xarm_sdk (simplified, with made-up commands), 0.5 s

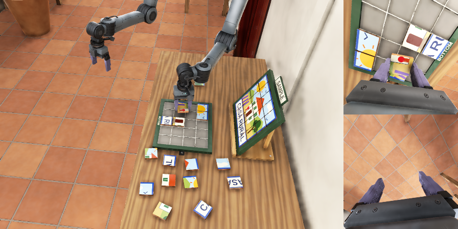R 540 -293 945, 0 0 -100, 0 100 0, 94. L 499 220 896, 0 1 -100, 66 -76 -1, 54. Base. Camera 1393 754 1873, -59 -39 -71, -58 81 3
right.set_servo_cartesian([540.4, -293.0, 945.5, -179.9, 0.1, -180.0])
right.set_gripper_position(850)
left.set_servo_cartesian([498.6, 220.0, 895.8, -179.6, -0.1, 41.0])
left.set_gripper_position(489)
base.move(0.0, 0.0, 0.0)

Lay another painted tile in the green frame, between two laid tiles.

right.set_servo_cartesian([539.5, -293.2, 945.2, -180.0, 0.0, -180.0])
left.set_servo_cartesian([516.7, 215.6, 887.3, -180.0, -0.3, 30.2])
left.set_gripper_position(399)
base.move(-0.3, 0.0, 0.0)
